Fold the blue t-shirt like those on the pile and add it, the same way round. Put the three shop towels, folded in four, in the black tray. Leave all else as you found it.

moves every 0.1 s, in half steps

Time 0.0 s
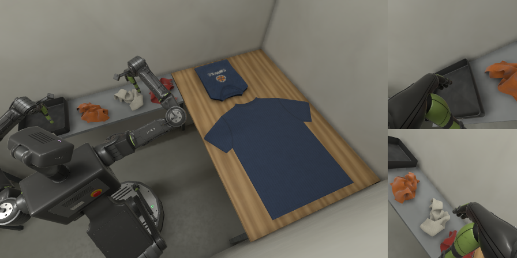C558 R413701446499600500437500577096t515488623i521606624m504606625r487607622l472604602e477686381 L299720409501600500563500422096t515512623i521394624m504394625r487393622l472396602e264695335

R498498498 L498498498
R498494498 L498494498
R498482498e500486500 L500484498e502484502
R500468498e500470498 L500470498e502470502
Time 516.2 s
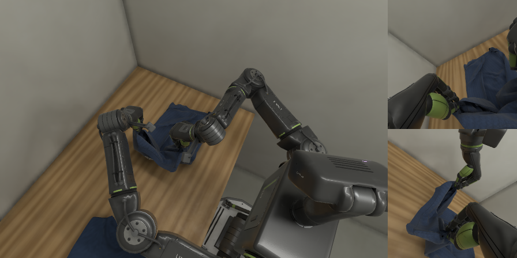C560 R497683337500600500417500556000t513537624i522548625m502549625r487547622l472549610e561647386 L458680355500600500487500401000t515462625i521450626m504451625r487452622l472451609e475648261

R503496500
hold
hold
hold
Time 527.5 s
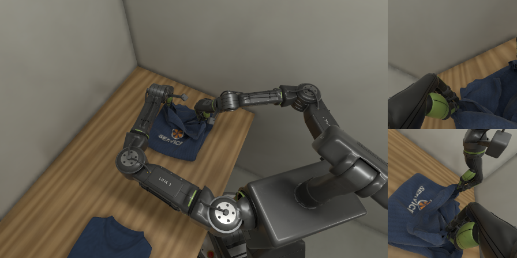C560 R520713387500600500417500555000t513537624i522548625m502549625r487547622l472549610e618659381 L482712408500600500487500401000t515462625i521450626m504451625r487452622l472451609e462663311

R520532533e514512503 L520534533
R520534533500502500500e510514502 L522534535
R519532532 L522536535
R520534533 L519532535
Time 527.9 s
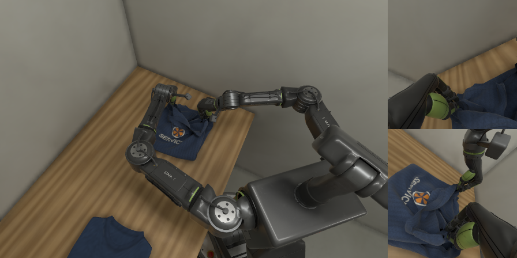C560 R524722395500600500417500556000t513538624i522548625m502549625r487547622l472549610e621663381 L486721417500600500487500401000t515462625i521450626m504451625r487452622l472451609e468667319

R520532530 L519532532
R516528526 L518528527
R512522519 L515522522
R511516515 L511516515
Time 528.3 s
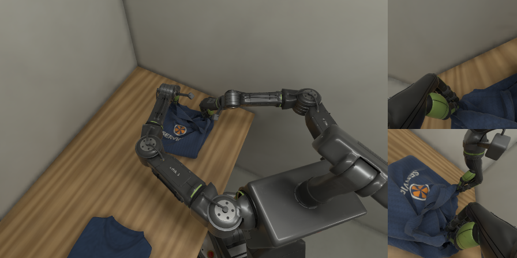C560 R527728401500600500417500556000t513538624i522548625m502549625r487547622l472549610e623667381 L489728423500600500487500401000t515462625i521450626m504451625r487452622l472451609e473671325

R507506507 L507506507
R504500502
hold
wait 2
L501496499
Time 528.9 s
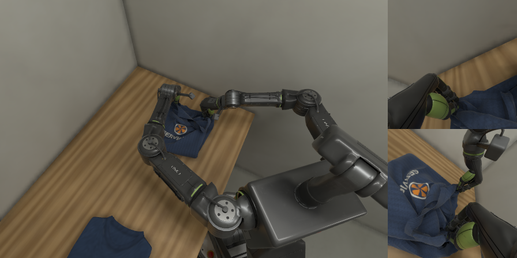C560 R527729402500600500417500556000t513538624i522548625m502549625r487547622l472549610e624668381 L490730425500600500487500401000t515462625i521450626m504451625r487452622l472451609e475672326

R506498500 L503496500
hold
hold
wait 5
R503500500 L503498500
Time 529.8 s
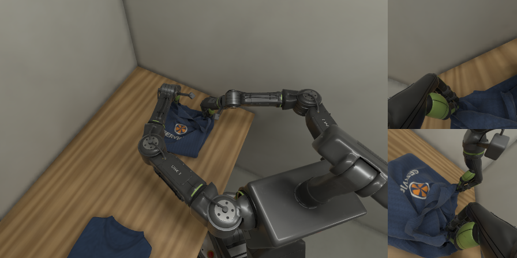C560 R528730402500600500417500556000t513538624i522548625m502549625r487547622l472549610e624668381 L490729425500600500487500401000t515462625i521450626m504451625r487452622l472451609e475672326

R504502502 L504502502
R506508503 L507508504
R508510506 L507510507500502500500
R508512506 L507510507
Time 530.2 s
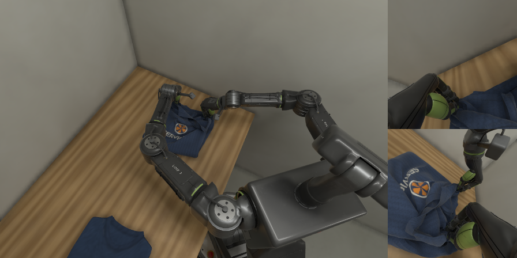C560 R528731403500600500417500556000t513538624i522548625m502549625r487547622l472549610e624669381 L490731426500600500486500401000t515462625i521450626m504451625r487452622l472451609e476673328

R508510506 L505512509
R508512506501498499500 L505512509
R508512506 L507510507
R507508502 L504506504
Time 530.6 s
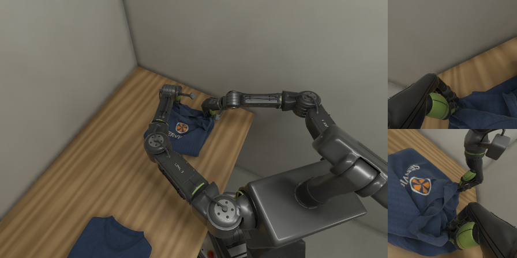C560 R530734405500600500417500555000t513538624i522548625m502549625r487547622l472549610e625670381 L491734428500600500486500401000t515462625i521450626m504451625r487452622l472451609e479674330

R507504502 L504504504
hold
R503500500
hold
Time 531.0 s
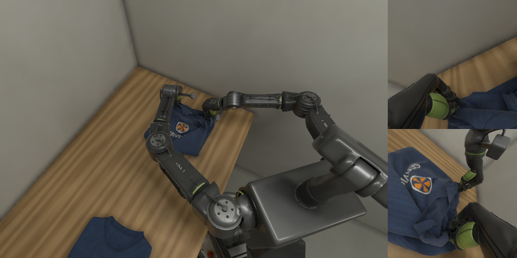C560 R530735405500600500417500555000t513538624i522548625m502549625r487547622l472549610e625671381 L492735429500600500486500401000t515462625i521450626m504451625r487452622l472451609e480675330

hold
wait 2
Rt506532485i497483491m503491495r500501500l500501500 Lt504467484i498519491m500508496r500499500l500499500
Rt504517493i499498499m502500498r500508500l500506500 Lt502482492i499506497m500498498r500492500l499494501
Rt503497500i499511501m501513500r499515500l499515501 Lt501503499i500490500m500486500r500487501l499483501
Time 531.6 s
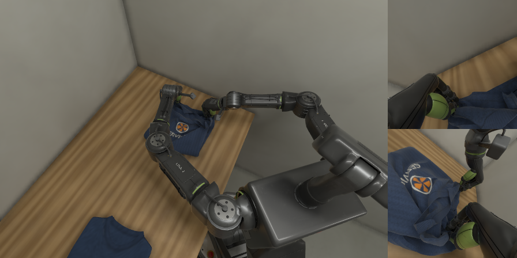C560 R530735405500600500417500555000t513538624i522550625m504551626r487550622l472551609e625671381 L491735429500600500486500401000t515462624i521449626m503450625r487450622l472449609e480675330

Rt502488501i499516501m500512499r500517500l499519500 Lt500512500i500484500m500482501r500486500l500482500
Rt502485501i499517500m500514500l500512500 Lt500515501i500484500m501485501r501493499
Ri500510499r501507500l501506499 Lt500510501i500490500m501493500r501492499l501494499
Rt500497500i500503499 Lt500503501i500498500m500499500r500494500
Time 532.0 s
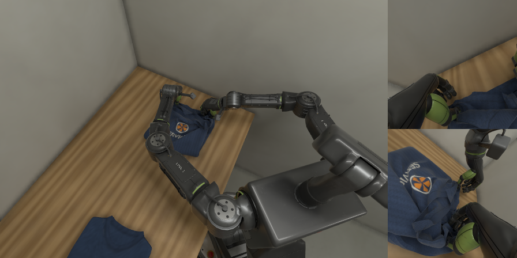C560 R530735405500600500417500555026t515526624i521568626m504567625r487567622l472568610e625671381 L491735429500600500486500401027t515474624i521432626m504432625r488436621l472431609e480675330

Rm500501500 Lm500501500
Rl500501500 Lt500499500
hold
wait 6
R501490499 L503492497
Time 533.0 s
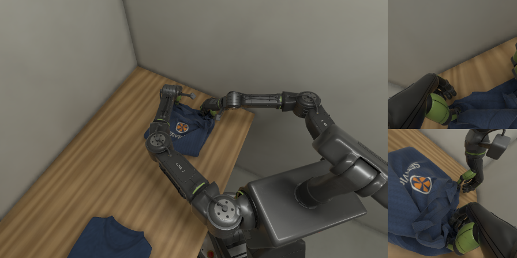C560 R530735405500600500417500555027t515526624i521568625m504568625r488568622l472570609e625671381 L491735429500600500486500401026t515473625i521433626m504433625r487432622l472430609e480675330

R501482499 L503484497
R504474499 L501474499e500482503
R504468499 L501466499
R504464499 L501462499
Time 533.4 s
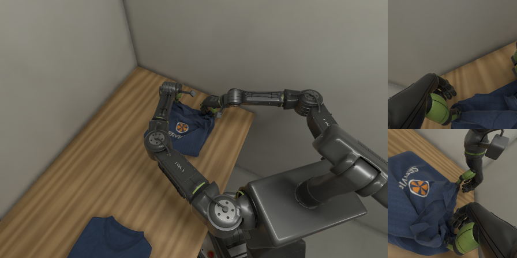C560 R530730406500600500417500555027t515526624i521568625m504568625r488568622l472570609e626668381 L491730429500600500486500401026t515473625i521433626m504433625r487432622l472430609e479672330

R504464499499502501500e503476503 L501464499499500501500
R504464499 L500462500
R504464499 L503464500
R503470497 L501470499
